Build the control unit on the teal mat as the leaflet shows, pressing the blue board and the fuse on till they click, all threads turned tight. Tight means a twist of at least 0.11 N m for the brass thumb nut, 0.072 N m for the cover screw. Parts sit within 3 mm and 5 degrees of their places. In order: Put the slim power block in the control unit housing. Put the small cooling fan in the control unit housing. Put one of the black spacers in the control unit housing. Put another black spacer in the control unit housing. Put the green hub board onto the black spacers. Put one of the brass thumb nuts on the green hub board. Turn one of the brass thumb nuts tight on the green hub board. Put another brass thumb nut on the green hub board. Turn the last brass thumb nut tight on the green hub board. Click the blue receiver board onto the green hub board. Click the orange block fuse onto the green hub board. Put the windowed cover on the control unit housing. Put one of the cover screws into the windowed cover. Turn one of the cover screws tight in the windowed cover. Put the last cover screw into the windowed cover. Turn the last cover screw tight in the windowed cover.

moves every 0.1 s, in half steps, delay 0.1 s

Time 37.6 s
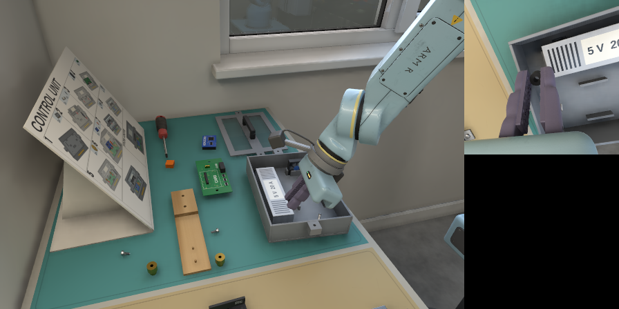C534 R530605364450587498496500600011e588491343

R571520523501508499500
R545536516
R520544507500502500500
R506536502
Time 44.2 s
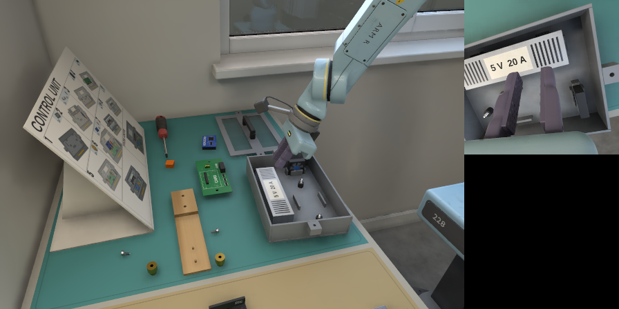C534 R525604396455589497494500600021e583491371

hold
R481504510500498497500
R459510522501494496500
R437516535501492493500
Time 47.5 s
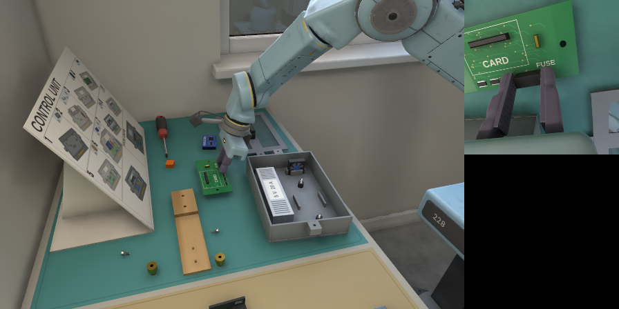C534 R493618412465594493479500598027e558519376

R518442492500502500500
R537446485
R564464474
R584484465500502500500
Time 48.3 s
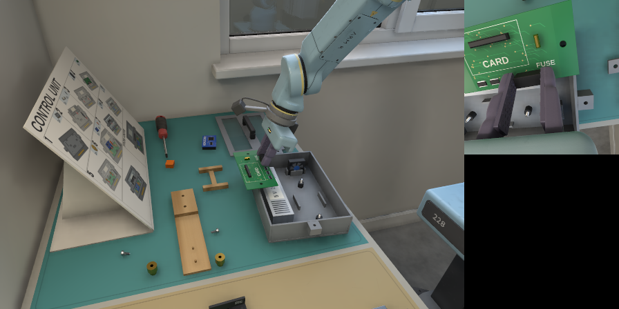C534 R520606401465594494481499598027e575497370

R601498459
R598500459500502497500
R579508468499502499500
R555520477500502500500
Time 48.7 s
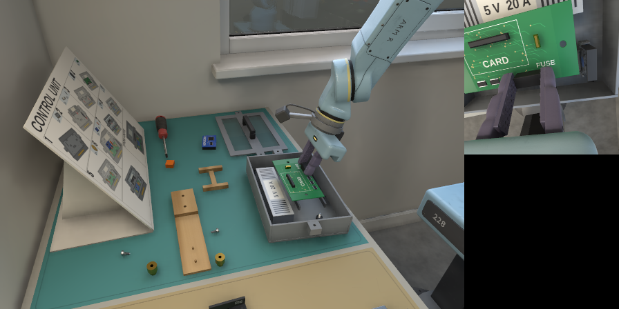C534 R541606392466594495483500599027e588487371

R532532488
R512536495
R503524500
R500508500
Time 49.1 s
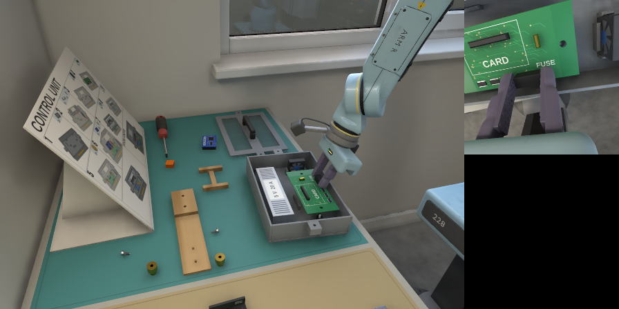C534 R547612390466594495484499599027e587488371

hold
hold
R500500500
hold
R500500497500502500500
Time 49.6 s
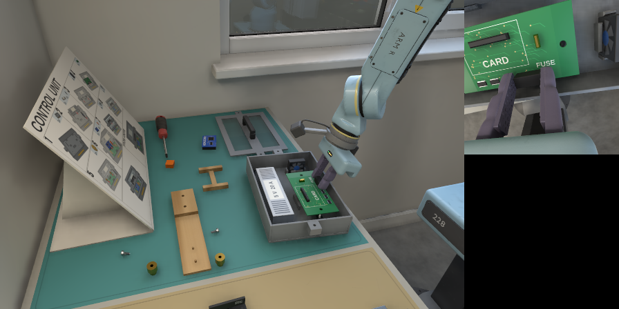C534 R547612390466594495484499599027e585489371

R501500496500504500500
R503502497500504500500
R501504499
R500506500
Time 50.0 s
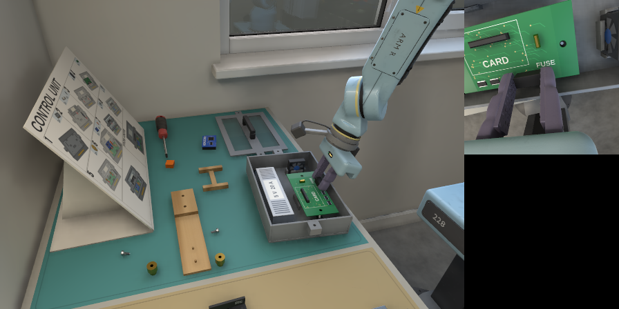C534 R547613389466594496486499599027e585489370

R500508500
R500510500
R499510499
R500510500
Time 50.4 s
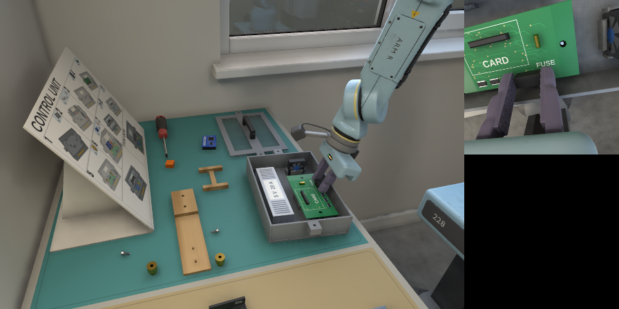C534 R548614389466594496486499599027e583491369

R500510500
R500510500
R500510500
hold
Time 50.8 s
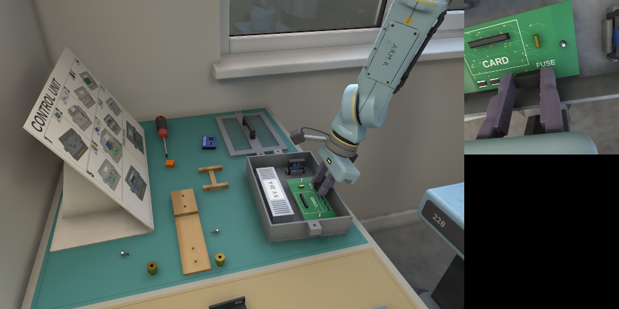C534 R547616389466594496487499599027e581493368

R500498500
hold
hold
hold
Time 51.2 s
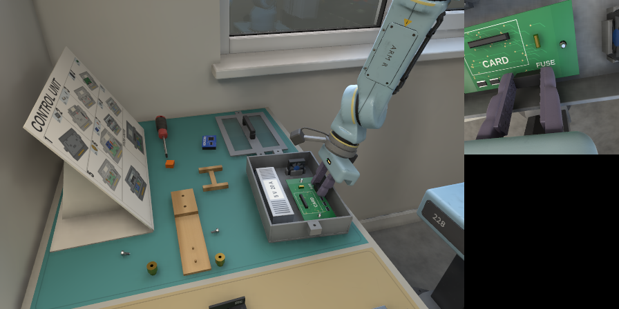C534 R547617389466594496487499599027e580493368

hold
hold
R501500499500500500510
R501500499500500500509
hold
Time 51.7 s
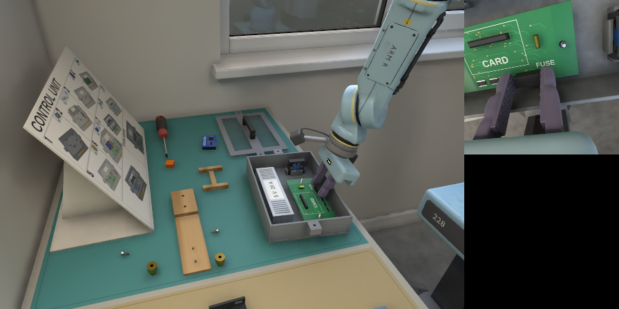C534 R547617389466594496486499599034e580493368

hold
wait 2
R500500503
R499496504
R497478503
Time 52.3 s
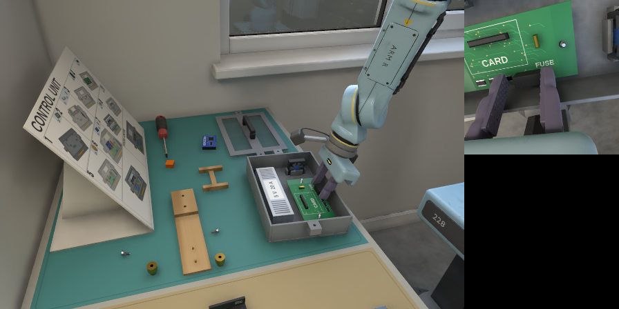C534 R548617389466594496486499599036e581493368

R494460498
R487458488500498497500
R476470479501498496500
R463480472502498494500e507496474
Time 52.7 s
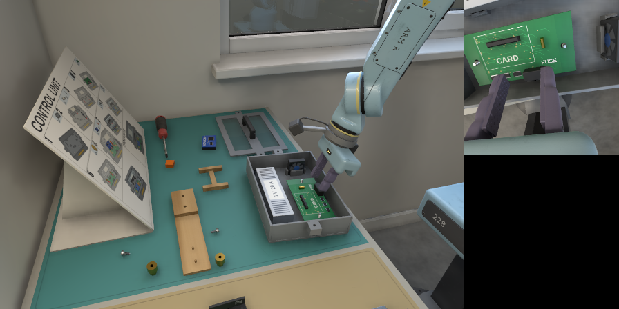C534 R545610388467594496485500599036e588488371

R455492463502498491500e484510443
R448500453501498490500
R437504447501496487500
R427504438502496486497
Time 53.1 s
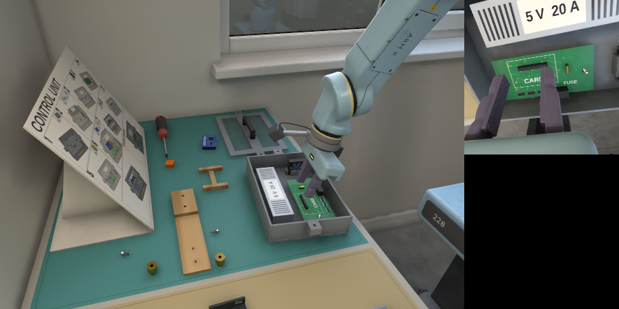C534 R535608379473596496484500599036e586489361

R419504431503496484500
R418502430503496484500
R420502434503496484500
R418504433503494484500
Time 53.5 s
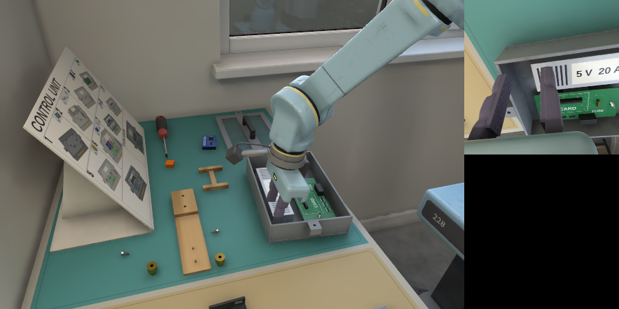C534 R517608365485599497480500598033e577500340

R418504433502494486500
R421504435502496486497
R432510445502496489500
R448520456502496491500
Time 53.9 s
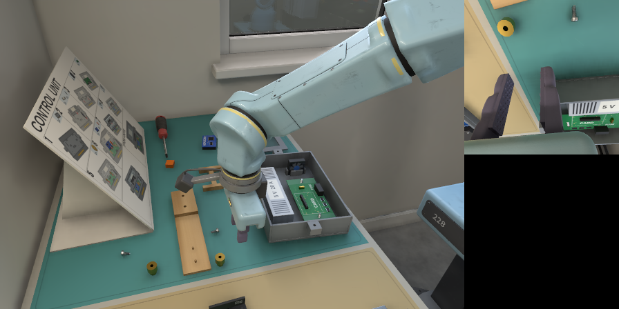C534 R502609352495600499477500597031e569514329

R467528474
R485536487500498497500
R496528496
R500514500
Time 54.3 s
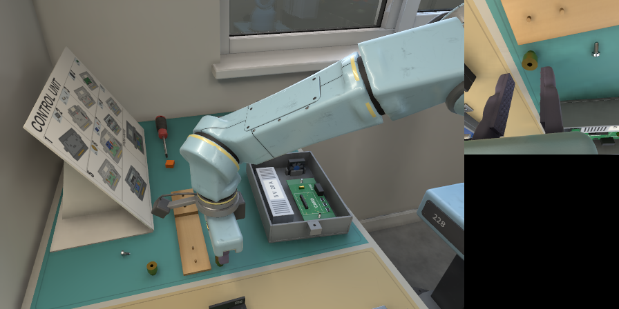C534 R494614345500600500475500597030e563525327

hold
hold
hold
R499510499
R497520497
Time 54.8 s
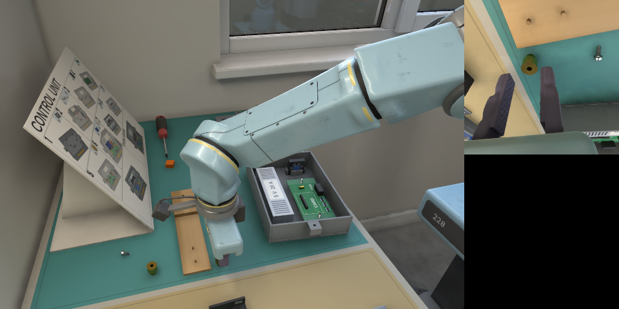C534 R494616345500600500475500597030e562526327

R498524496
R500516497
R500508497
hold
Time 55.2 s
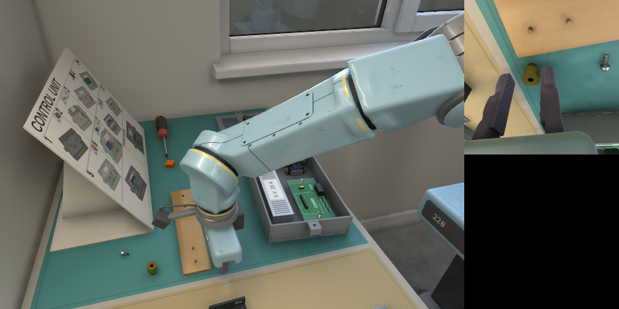C534 R494620345500600500475500597030e561528326

hold
R500500500500500500470
hold
hold
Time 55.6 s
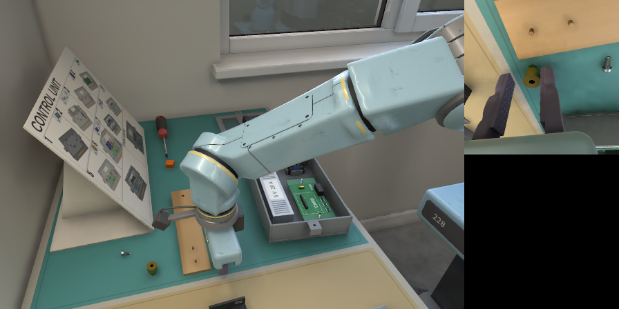C534 R494621344500600500475500597030e561528326

hold
hold
hold
hold
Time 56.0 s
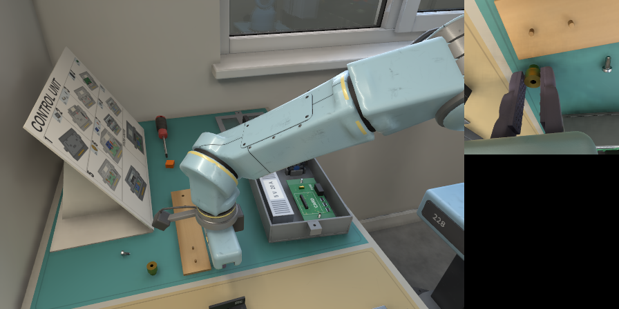C534 R494621344500600500475500597017e561529326

hold
R501476501
R503452503
R519440509
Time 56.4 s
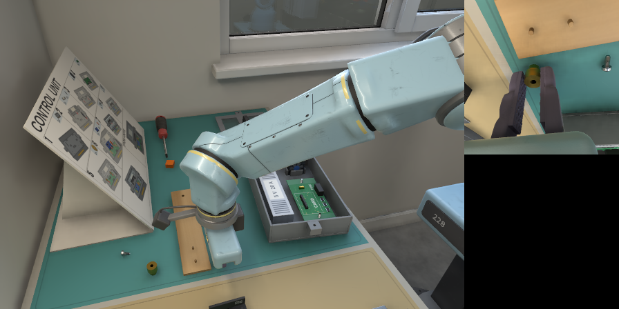C534 R494620345500600500475500597016e562527326

R538444518
R563456529
R585472540
R596482548
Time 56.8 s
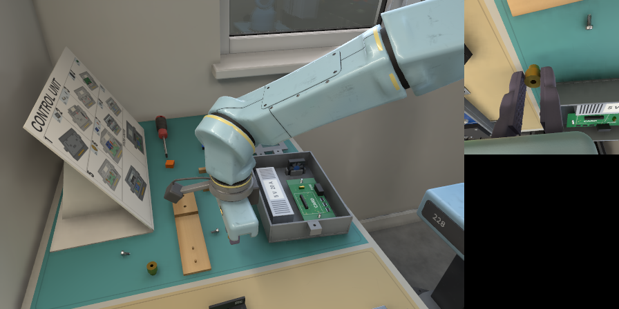C534 R502607348500600500475500597016e569516327

R599484548
R601484549
R601486549
R595490547
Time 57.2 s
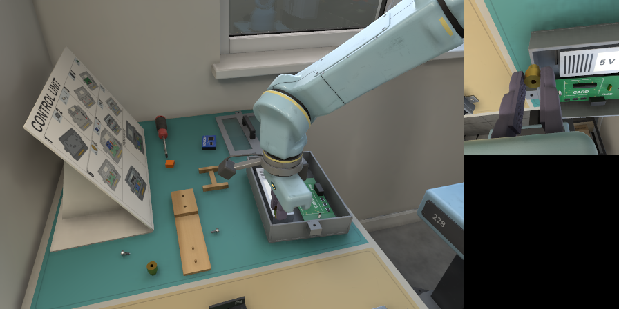C534 R523604359500600500475500597016e580501331

R588494543
R567514533e519474530
R544536523
R522544511
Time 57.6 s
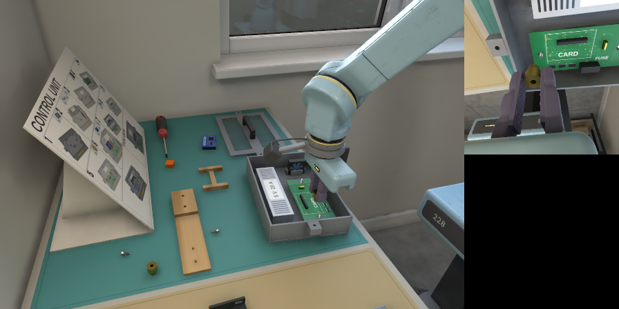C534 R540603367500600499475501597016e587493338

R507540504
R500526500
hold
R500500500501500501500
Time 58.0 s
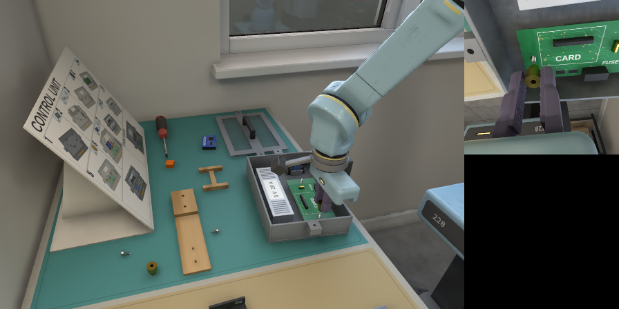C534 R544612369501600500475500597016e582496340

hold
hold
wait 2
R499500499
R499502499
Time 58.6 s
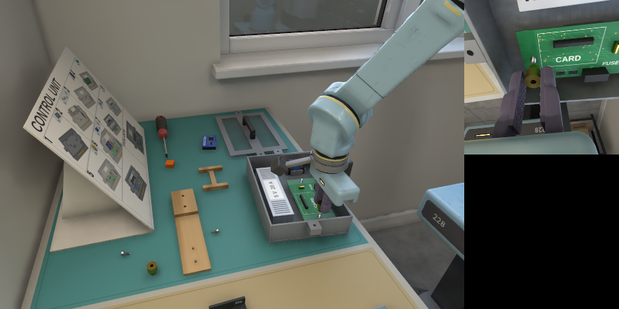C534 R544612369500600500475500597016e583496339

R499504499
R500506500
R500508500
R501510499
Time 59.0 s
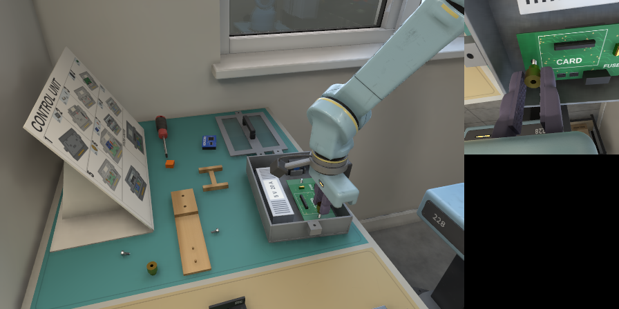C534 R544613369500600500475500597016e582496339

R500510500
R500510500
R500510500
hold
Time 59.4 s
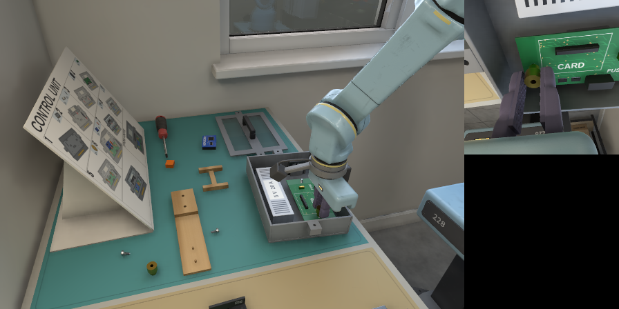C534 R544615369500600500475500597016e580497340

R500500500
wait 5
R500500503500500500510
R498500506500492500508
R495500503499452501500
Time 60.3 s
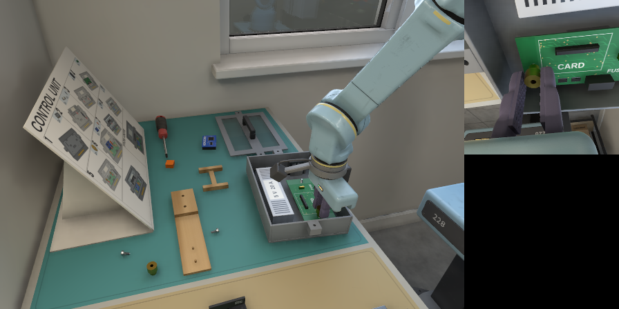C534 R544615369500600500475500597017e580497340

R491500498497408500500
R493498493499390499500
R492500491500384500500
R494500489500384500500
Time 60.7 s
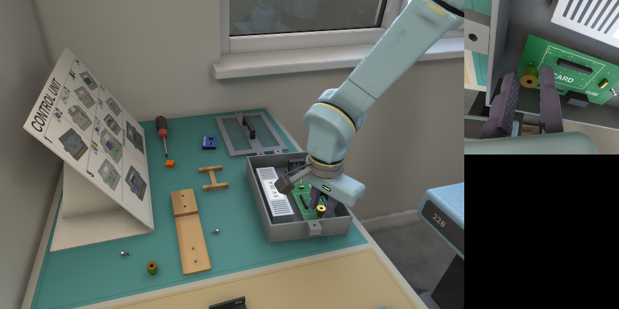C534 R543615369500600500427500568025e580495347

R497500489500384500500
R498500487500384500500
R502500489499384501500
R504500490499386501500
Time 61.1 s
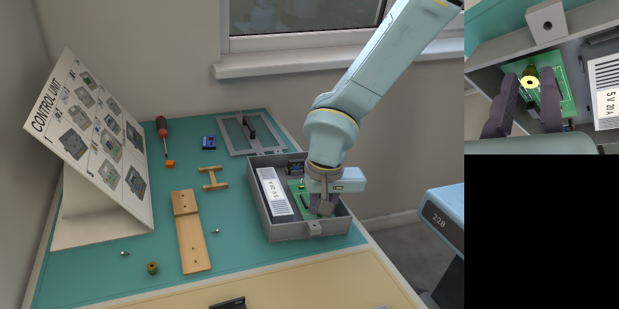C534 R542615366500600500401500487025e580494355

R506500490500384500500
R508500491500386500500
R511500494500384500500
R513498498500386500500
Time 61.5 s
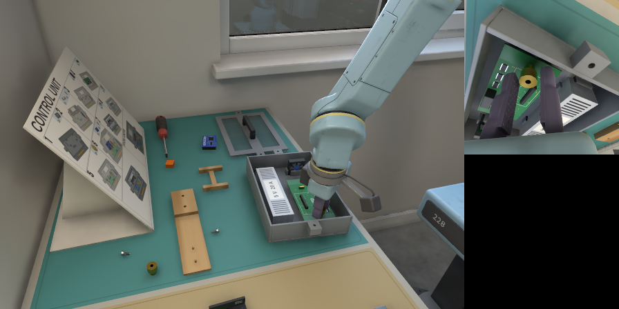C534 R543615364500600500446500416025e581492363

R513498498500386500500
R511500502500386500500
R510500504500384500500
R510500506500384500500
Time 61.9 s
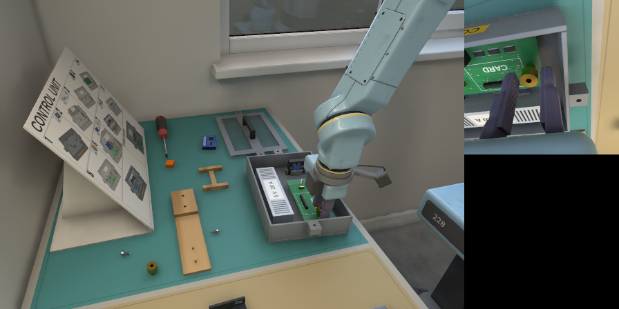C534 R545615364500600500519500402025e582492371

R509500508499384501500
R505500510499386501500
R503500511500384500500e502508555
R502500513500384500500
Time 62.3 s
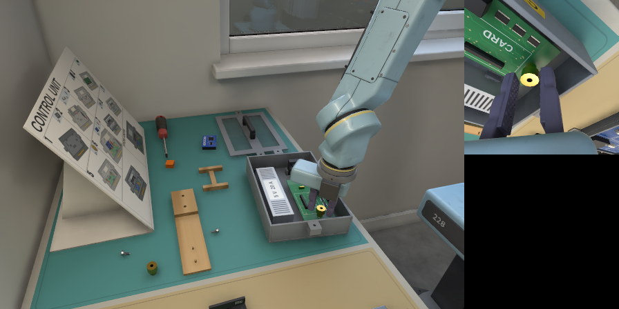C534 R547615366500600500592500461025e583492380

R499500513500386500500
R496500510500388500500
R495500509499396501495
R495500506497432500500
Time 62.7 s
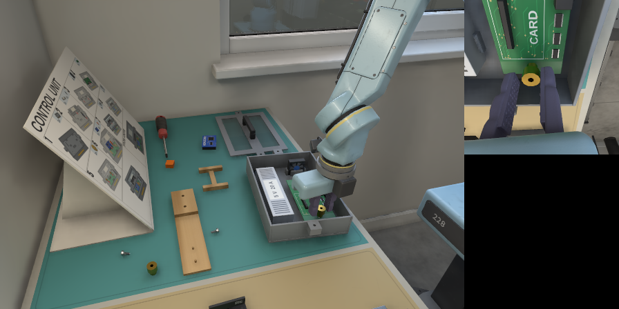C534 R547615368500600501589500545025e583495391

R494500498500474500476
hold
hold
hold
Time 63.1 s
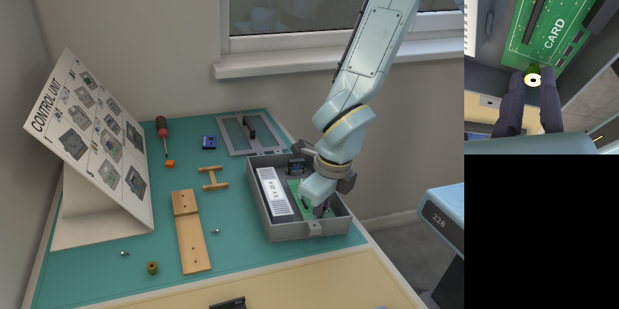C534 R546615368500600501571500570016e583496394

hold
hold
R499500499499506499500
R501502496499542499500
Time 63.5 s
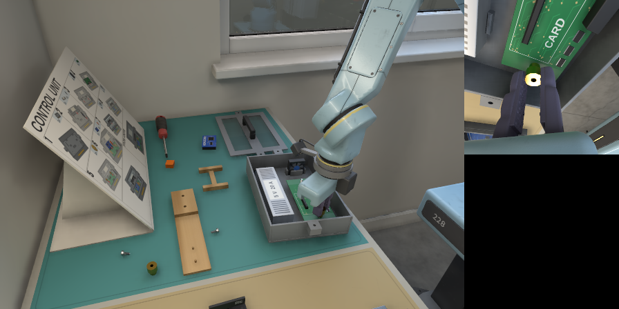C534 R546615368500600501571500570015e582496394

R502502494500586500500
R502502491500608500500
R501502490500614500500
R498502490501612499500
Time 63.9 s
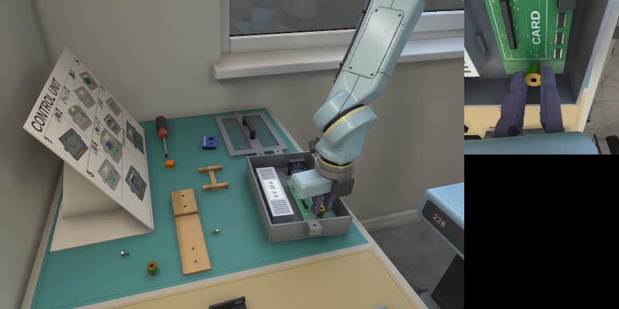C534 R547615368500600500597500524015e582494389

R498502490501612499500
R495502490501614499500
R494502492500614500500
R494502492500614500500
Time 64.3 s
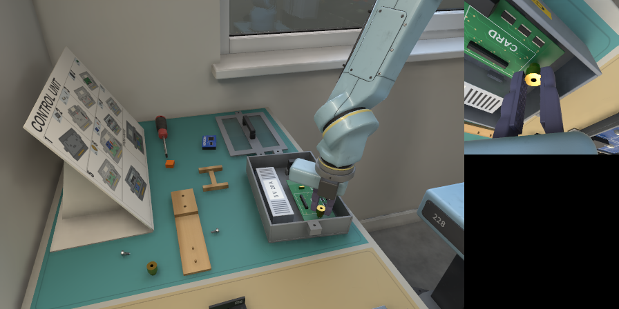C534 R547615366500600500583500444015e582492379

R493504493500614500500
R491504495500614500500
R491504498499616499500
R490504499499614499500
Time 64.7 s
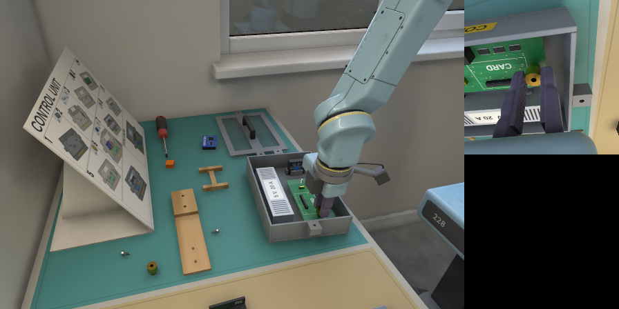C534 R545615365500600500523500403015e582492370

R492504500501612499500
R492504503500614500500
R492504503500614500500
R493504505500614500500
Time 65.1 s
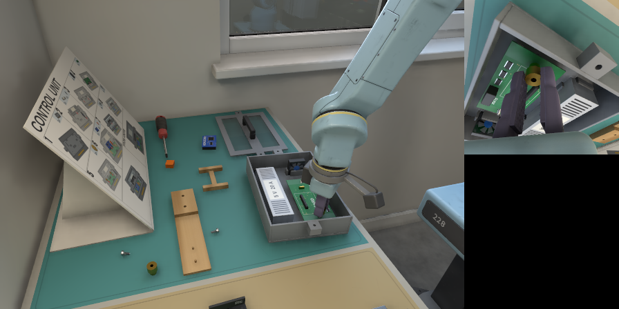C534 R544615365500600500434500425015e581492362

R495504506500614500500e496506472
R498504506500614500500
R499504507500614500500
R500504506500614500500
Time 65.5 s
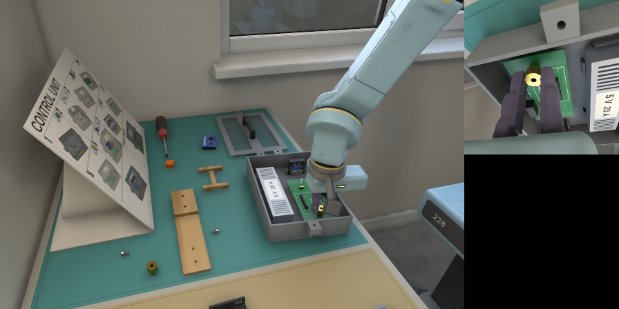C534 R543615367500600500401500489015e581493355

R502504507500614500500
R503504505500614500500
R506504505500614500500
R507504504501614499500
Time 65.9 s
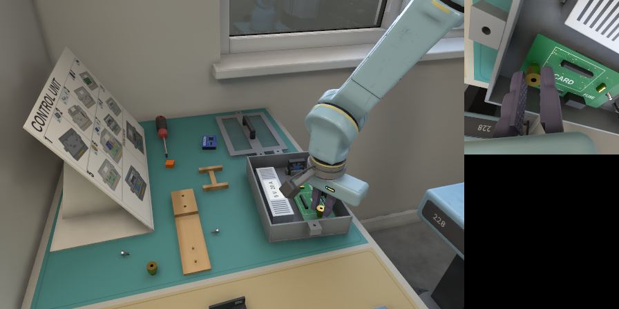C534 R544615368500600500434500575015e581495346

R506504502501610499500
R504504501500572500500
R501504501501528501500
hold
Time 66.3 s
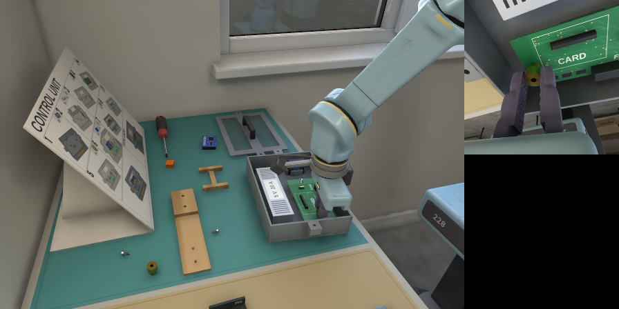C534 R545615369500600500496500600015e580498336

hold
R499504504500500500510
R499504507500492500509
R495504506500454500500
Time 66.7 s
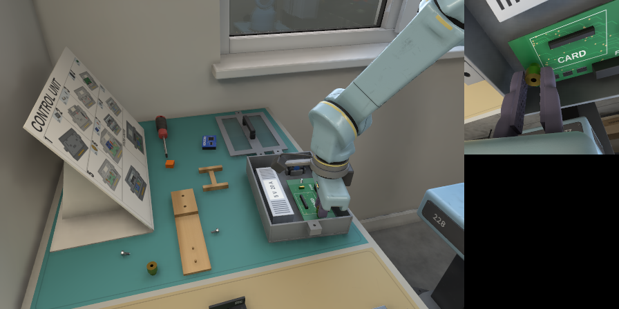C534 R545615369500600500502500600016e580499336

R492500500500414500500e501484544
R490498496500394500500
R490500494500392500500
R492500491500392500500
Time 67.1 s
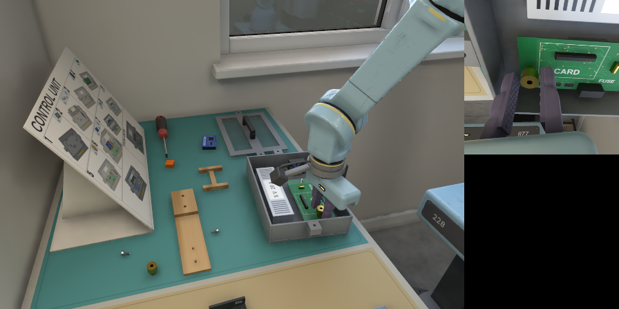C534 R543615369500600500450500586025e580496344

R494500492499392501500
R495498490499390501500
R498500490500390500500
R499500489500390500500
